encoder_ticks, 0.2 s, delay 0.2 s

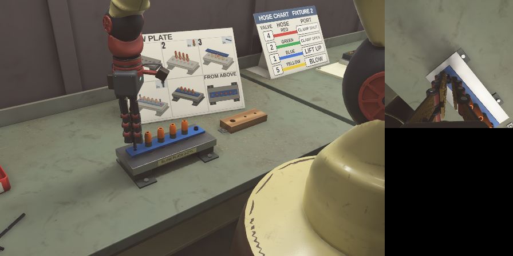R joints 12 19 37 90 0 34 -45, 574 -114 972, 1 0 -100, 54 -84 0, 10. Torso joints 338. Base. Camera 34 384 1392, 51 -71 -49, -81 -58 0
2185,2265,2469,3069,2051,2430,1538,10,338,0,0,2048

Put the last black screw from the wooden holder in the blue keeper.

2185,2275,2474,3064,2051,2419,1538,0,338,0,0,2048
